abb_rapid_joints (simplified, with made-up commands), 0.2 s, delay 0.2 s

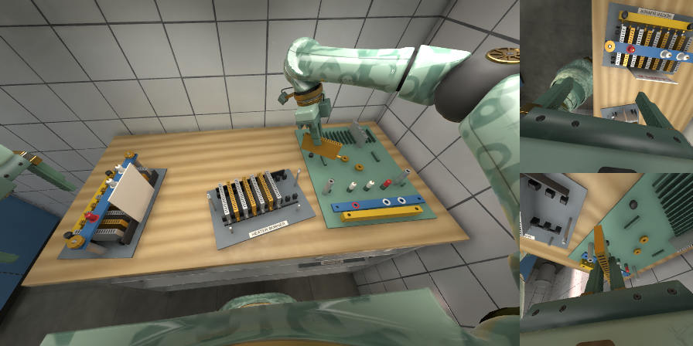R joints 104 24 -102 76 146 -137 46, 524 -216 170, -23 -36 -91, 83 -55 1, 11. L joints 63 85 -31 140 157 -136 6, 301 344 248, 1 0 -100, 98 -18 1, 110. Torso joints 308. Base. Camera 152 -7 516, 61 -6 -79, -10 -100 0
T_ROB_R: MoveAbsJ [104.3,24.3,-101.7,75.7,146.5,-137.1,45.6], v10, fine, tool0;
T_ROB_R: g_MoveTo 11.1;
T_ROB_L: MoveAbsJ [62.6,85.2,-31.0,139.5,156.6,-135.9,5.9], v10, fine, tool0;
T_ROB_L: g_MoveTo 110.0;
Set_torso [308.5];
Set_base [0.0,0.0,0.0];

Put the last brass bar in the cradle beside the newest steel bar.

T_ROB_R: MoveAbsJ [107.3,18.4,-106.6,74.0,159.1,-125.6,75.6], v300, fine, tool0;
T_ROB_R: g_MoveTo 0.0;
T_ROB_L: MoveAbsJ [62.4,85.3,-31.0,139.5,156.4,-135.6,5.5], v10, fine, tool0;
